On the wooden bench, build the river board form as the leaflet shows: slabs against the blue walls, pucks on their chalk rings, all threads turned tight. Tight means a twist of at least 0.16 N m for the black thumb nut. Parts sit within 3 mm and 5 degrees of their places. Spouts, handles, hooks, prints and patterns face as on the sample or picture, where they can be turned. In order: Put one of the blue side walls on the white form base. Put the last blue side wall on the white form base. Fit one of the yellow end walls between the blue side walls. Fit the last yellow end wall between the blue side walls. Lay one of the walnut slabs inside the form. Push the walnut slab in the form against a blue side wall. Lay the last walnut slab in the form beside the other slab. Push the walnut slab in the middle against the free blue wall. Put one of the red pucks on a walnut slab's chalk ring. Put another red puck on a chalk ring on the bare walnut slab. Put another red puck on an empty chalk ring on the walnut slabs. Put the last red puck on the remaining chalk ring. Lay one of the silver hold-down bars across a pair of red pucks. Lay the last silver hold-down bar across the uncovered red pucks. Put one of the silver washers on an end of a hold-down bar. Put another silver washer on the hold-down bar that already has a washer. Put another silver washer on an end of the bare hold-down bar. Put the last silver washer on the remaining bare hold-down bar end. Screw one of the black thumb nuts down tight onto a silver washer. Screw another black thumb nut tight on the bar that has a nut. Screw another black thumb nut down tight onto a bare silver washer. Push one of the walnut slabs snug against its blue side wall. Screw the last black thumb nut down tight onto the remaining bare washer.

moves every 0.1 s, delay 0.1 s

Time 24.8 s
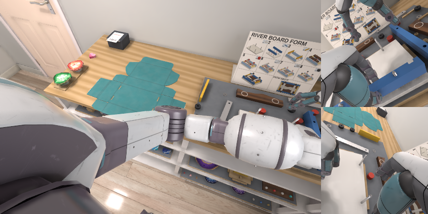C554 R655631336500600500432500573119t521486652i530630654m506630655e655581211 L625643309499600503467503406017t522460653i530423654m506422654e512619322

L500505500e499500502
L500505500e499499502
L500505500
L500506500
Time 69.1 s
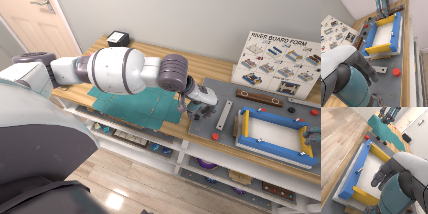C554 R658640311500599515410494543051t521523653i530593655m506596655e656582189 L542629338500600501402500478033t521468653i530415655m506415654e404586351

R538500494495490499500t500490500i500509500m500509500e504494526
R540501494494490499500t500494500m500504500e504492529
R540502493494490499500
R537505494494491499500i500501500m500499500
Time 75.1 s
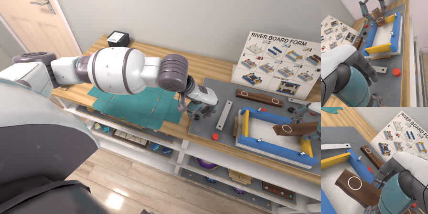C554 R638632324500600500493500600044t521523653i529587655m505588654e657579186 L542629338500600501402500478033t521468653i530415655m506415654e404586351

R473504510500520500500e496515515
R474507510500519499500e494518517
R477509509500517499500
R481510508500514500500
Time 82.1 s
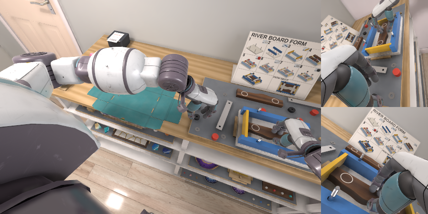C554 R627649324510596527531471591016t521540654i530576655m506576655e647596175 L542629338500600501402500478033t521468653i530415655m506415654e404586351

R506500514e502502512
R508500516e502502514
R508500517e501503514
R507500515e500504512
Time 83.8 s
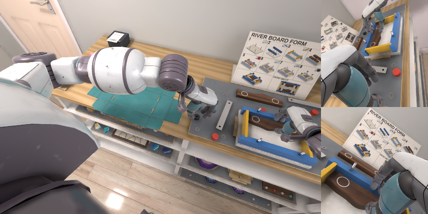C554 R631643336510596528531471591035t521530654i530585655m506585655e648597185 L542629338500600501402500478033t521468653i530415655m506415654e404586351

R494475527496500501500t500490500i500511500m500511500
R491480540494500502500t500492500i500508500m500508500
R489485548493500502500e499502562
R488490553492500503500
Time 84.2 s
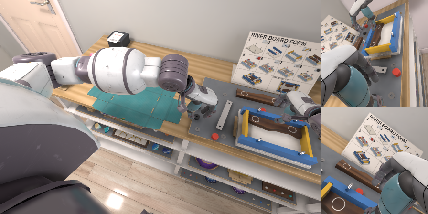C554 R629634347508597522531477592058t521519654i530597655m506597655e649596198 L542629338500600501402500478033t521468653i530415655m506415654e404586351

R488494554492500503500
R487499554492500503500
R488505552493500502500
R488516549493499502500
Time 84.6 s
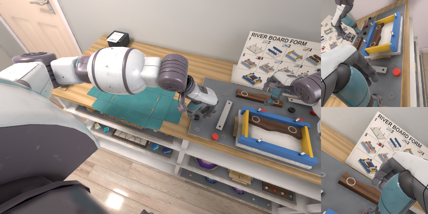C554 R623633368503599510532489594060t521518654i530598655m506598655e646596224 L542629338500600501402500478033t521468653i530415655m506415654e404586351

R490526544494500502500
R492533537495500501500e479504539
R494534529497500501500e482505529
R497528519499500500500
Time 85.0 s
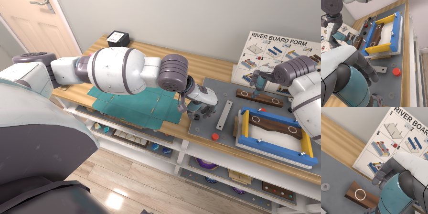C554 R619643384501600501532499595060t521518654i530598655m506598655e637598245 L542629338500600501402500478033t521468653i530415655m506415654e404586351

R498523509
R500513503
R501506500500500500500
hold
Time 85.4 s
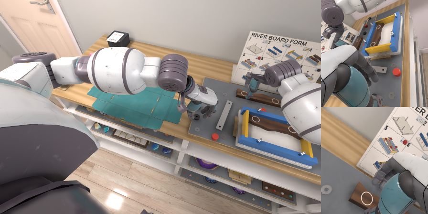C554 R618650388501600500532499595060t521518654i530598655m506598655e632600251 L542629338500600501402500478033t521468653i530415655m506415654e404586351

hold
hold
R500507500t500507500i500497500m500496500
R500513500500501500500t500508500i500495500m500494500
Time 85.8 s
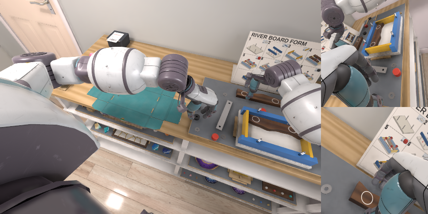C554 R618651388500600500532500595059t521518654i530598655m506598655e632600251 L542629338500600501402500478033t521468653i530415655m506415654e404586351

R499516500t500508500i500495500
R499512500t500505500i500495500m500494500
R500507500t500504500i500495500m500494500
Rt500504500i500495500m500494500
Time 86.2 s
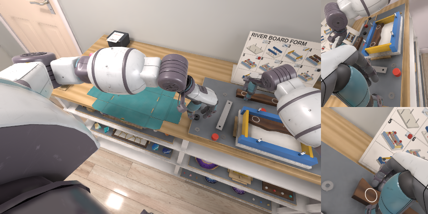C554 R618656388500600500532500595044t521527654i530591655m506590655e631602250 L542629338500600501402500478033t521468653i530415655m506415654e404586351

Rt500504500i500495500m500494500
Rt500505500i500495500m500498500
Rt500500499i500495500m500500499
Ri500495500
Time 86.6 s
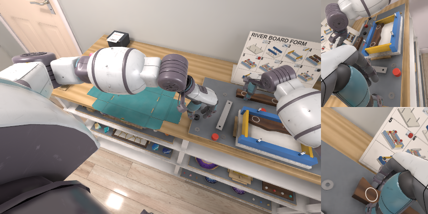C554 R618657388500600500532500595036t521530654i530586655m506587655e631602250 L542629338500600501402500478033t521468653i530415655m506415654e404586351

Rt500508498i500497499m500496499
Rt502521495i500491497m500492498
Rt503531492i500485495m500490497
Rt503531491i499483495m500489497
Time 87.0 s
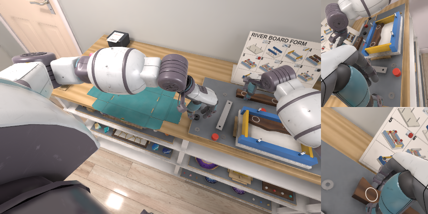C554 R618657388500600500532500595033t522531653i530584654m506586654e631602250 L542629338500600501402500478033t521468653i530415655m506415654e404586351

hold
hold
R500494500i500482495
R500486500t502529491m501489496
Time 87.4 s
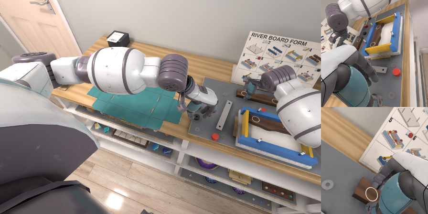C554 R618657388500600500532500595032t522532653i529584654m505585655e631602250 L542629338500600501402500478033t521468653i530415655m506415654e404586351

R499474499
R499466495e510487497
R498459484e516485489
R497458472e519487480
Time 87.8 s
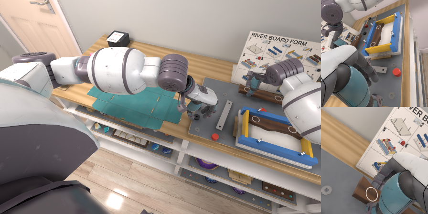C554 R618646387500600500532500595032t522532653i529584654m506586655e633599250 L542629338500600501402500478033t521468653i530415655m506415654e404586351

R494463460e520491471
R493470453e520493465
R493480448e519496460
R492489445499501500500e517498457
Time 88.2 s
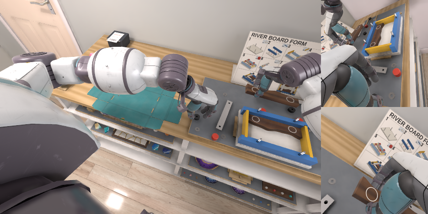C554 R616632371501600501532499595032t522532653i529584654m506586655e641596239 L542629338500600501402500478033t521468653i530415655m506415654e404586351

R492496444e515499454
R492498444e513498453
R493500445e512497454
R493501448e510496456
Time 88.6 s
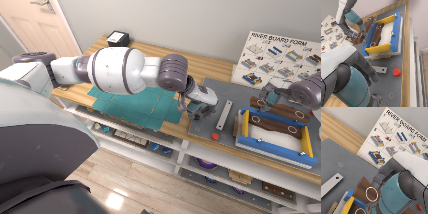C554 R613630349501600501533499594032t522532653i529584654m506586655e647595221 L542629338500600501402500478033t521468653i530415655m506415654e404586351

R494503457e507495463
R495506466e504496470
R496514477e501500479
R498519487e499504486
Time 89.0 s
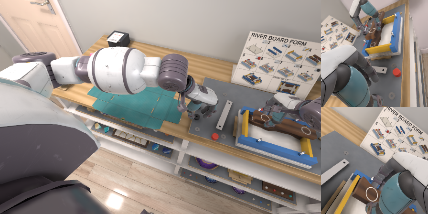C554 R611632333501600501533499594032t522532653i529584654m506586655e651593205 L542629338500600501402500478033t521468653i530415655m506415654e404586351

R499518494e498505493
R500514498e498504497
R500509500
hold
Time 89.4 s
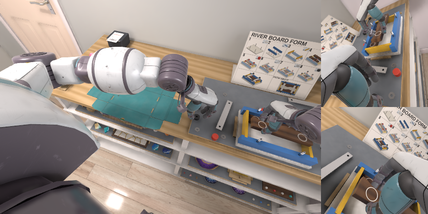C554 R610638330500600500533500594032t522532653i530584654m506586655e650595201 L542629338500600501402500478033t521468653i530415655m506415654e403586351

hold
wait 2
R500501500500501499500i500483495m500488495
R499503500499501497500
R499505500499501496500
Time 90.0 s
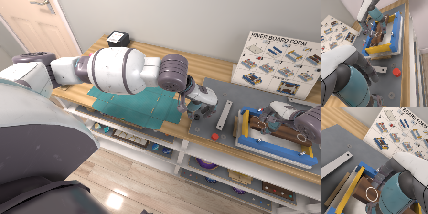C554 R610639330500600500534500594032t522532653i530584654m506586655e650595201 L542629338500600501402500478033t521468653i530415655m506415654e404586351

R499505501499501495500
R499506500499501495500
R499506500
R499505500
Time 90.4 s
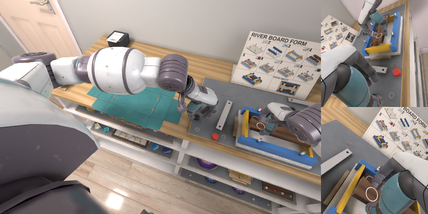C554 R610641330506600499535499594032t522532653i530584654m506585654e649597203 L542629338500600501402500478033t521468653i530415655m506415654e404586351

R500505500500500499500
R500505500
R500506500
R500506500
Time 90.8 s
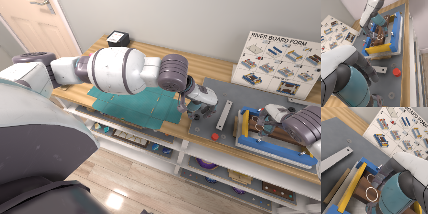C554 R610644330507600499535499594032t522532653i530584654m506585654e648598203 L542629338500600501402500478033t521468653i530415655m506415654e404586351

R500506500
R500506500
R500506499
R500506499
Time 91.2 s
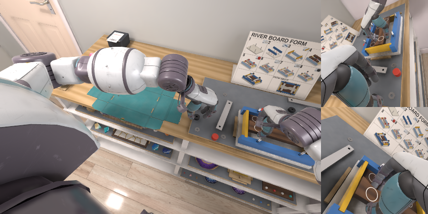C554 R610646330507600499535499594032t522532653i530584654m506585654e647599202 L542629338500600501402500478033t521468653i530415655m506415654e404586351

R500505500
R500505500
R500506500
R500506500
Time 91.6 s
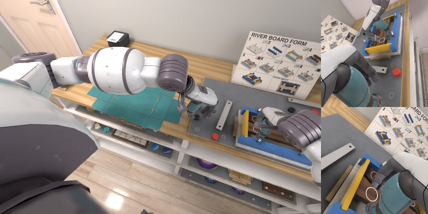C554 R610649330507600499535499594032t522532653i530584654m506585654e647600202 L542629338500600501402500478033t521468653i530415655m506415654e404586351

R500506500
R500505500
R500506500
R500506500
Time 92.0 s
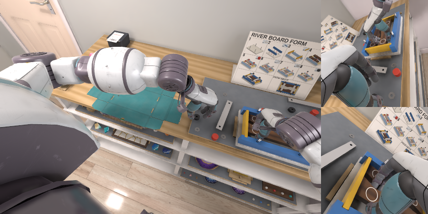C554 R610651330508600499535498594032t522532653i530584654m506585654e646601202 L542629338500600501402500478033t521468653i530415655m506415654e404586351

R500500500500500500500
hold
R501499501499500500500
Rt501529491
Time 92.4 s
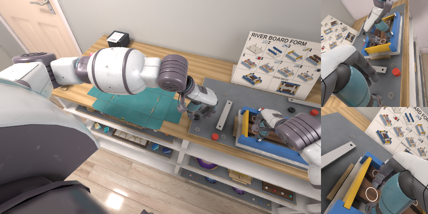C554 R610651330508600500535497594032t522532653i530583654m506585654e646601201 L542629338500600501402500478033t521468653i530415655m506415654e404586351

hold
hold
hold
R499499501
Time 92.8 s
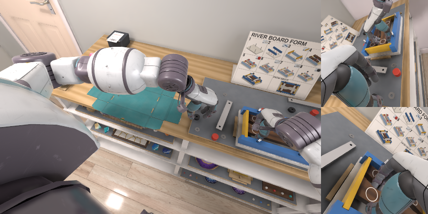C554 R610651330508600499535498594032t522532653i530583654m506585654e646601201 L542629338500600501402500478033t521468653i530415655m506415654e404586351

R499497502499499500500
hold
R500499501
R500502500
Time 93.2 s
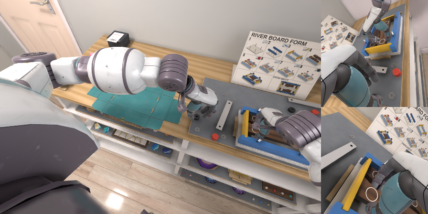C554 R610650331508600498534499594032t521532653i530583654m506585654e646601202 L542629338500600501402500478033t521468653i530415655m506415654e404586351

R500504500
R500506500
R500507500
R500500500500500500500
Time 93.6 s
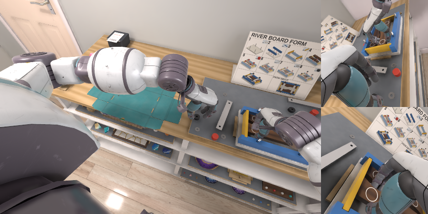C554 R610651331508600499534498594032t522532653i530583654m505585654e646601203 L542629338500600501402500478033t521468653i530415655m506415654e404586351

hold
hold
hold
R501500500499500500500
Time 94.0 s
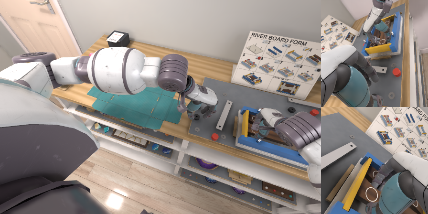C554 R610651331508600500534498594032t522532653i530583654m506585654e646602202 L542629338500600501402500478033t521468653i530415655m506415654e403586351

hold
R500499501
R500492500
R500483500
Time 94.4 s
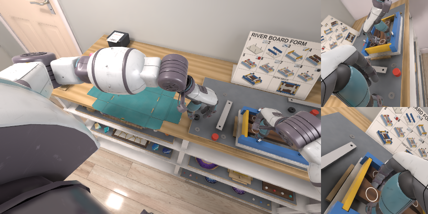C554 R610651331508600499534498594032t521532653i530583654m506585654e646601202 L542629338500600501402500478033t521468653i530415655m506415654e404586351

R500476500
R500476500
R500483500
hold
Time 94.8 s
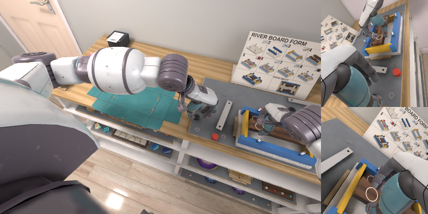C554 R610642331508600499534498594032t521532653i530583654m506585654e647599203 L542629338500600501402500478033t521468653i530415655m506415654e404586351

hold
hold
Rt500529491m501487495
R500499499500500500500
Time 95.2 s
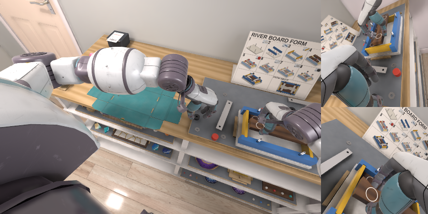C554 R610641331508600499534499594032t521532653i530583654m506585654e648599203 L542629338500600501402500478033t521468653i530415655m506415654e403586351

R500500498499500501500
R501502498499500502500
R501504499
R500506499
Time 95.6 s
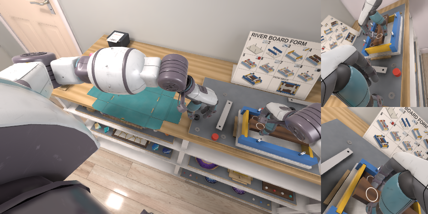C554 R610642330506600498534500594032t521532653i530583654m506585654e648598203 L542629338500600501402500478033t521468653i530415655m506415654e404586351

R499506500
R499506500
R500505500
R500506499
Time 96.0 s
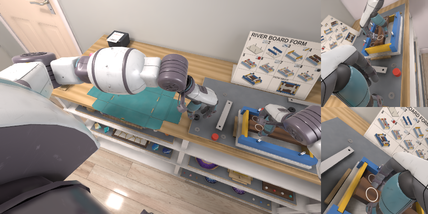C554 R610644330505600498534500594032t521532653i530583654m506585654e647599202 L542629338500600501402500478033t521468653i530415655m506415654e404586351

R500506500
R500506500
R500506500t502529492
R500506500
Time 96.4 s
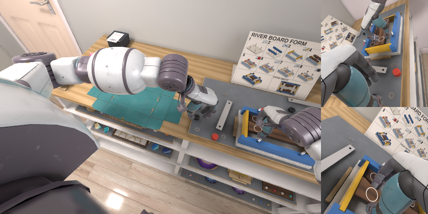C554 R610647330505600498534500594032t521532653i530583654m506585654e647600202 L542629338500600501402500478033t521468653i530415655m506415654e404586351

R500506500
R500505500e501499500
R500505500
R500505500
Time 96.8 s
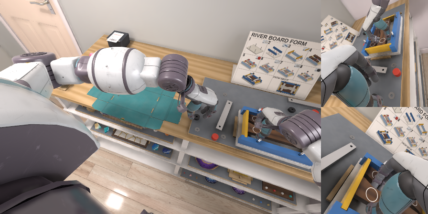C554 R610649330505600498534500594032t521532653i530583654m506585654e646601201 L542629338500600501402500478033t521468653i530415655m506415654e404586351

R500505500
R500506500
R500505500
R500506499
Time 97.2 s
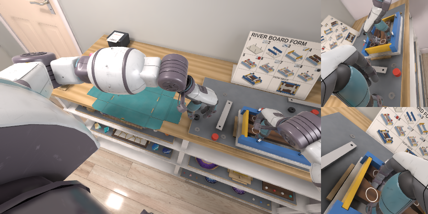C554 R610651330506600499534499594032t521531654i530583654m506585654e646601201 L542629338500600501402500478033t521468653i530415655m506415654e404586351

R500499500
hold
hold
hold
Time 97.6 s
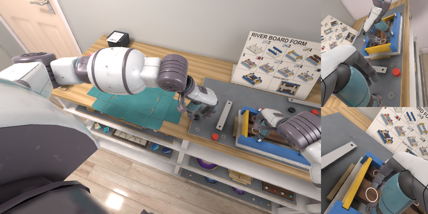C554 R610651330506600498534500594032t521531654i530583654m506585654e646601201 L542629338500600501402500478033t521468653i530415655m506415654e403586351

Rt503530491i500485496
hold
R500500500t502518496i500491498m500492498
Rt500503500i500498500m500499500
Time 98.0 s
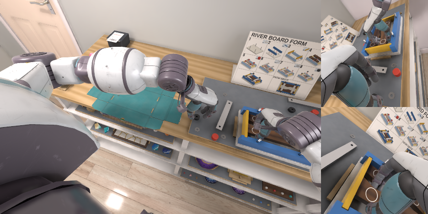C554 R610651330506600498534500594033t521531654i530583654m506585654e646601201 L542629338500600501402500478033t521468653i530415655m506415654e404586351

Rt499500500i499500500m500501500
R500499500t499500500i500501500
R500497500t500500499m500501500
R500492500i500501500m500501500
